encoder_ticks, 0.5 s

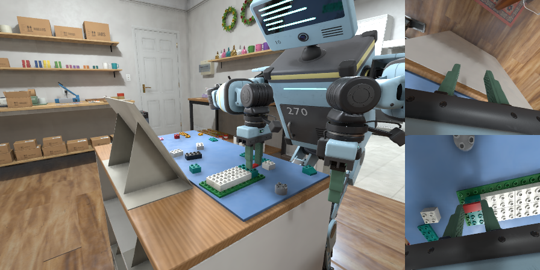R joints 115 5 -83 79 -99 95 -15, 525 37 59, 0 0 -100, 100 -2 0, 31. L joints 127 50 -97 100 -89 85 -27, 538 271 68, 1 0 -100, 97 23 1, 45. Torso joints 317. Base. Camera 1013 414 304, -59 -77 -24, -79 61 -2
3353,2099,1108,2947,917,3130,1872,31,3488,2613,941,3182,1040,3013,1740,45,317,0,0,2048

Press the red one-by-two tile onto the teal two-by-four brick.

3349,2095,1102,2942,909,3125,1875,27,3488,2613,941,3182,1040,3013,1740,45,317,0,0,2048
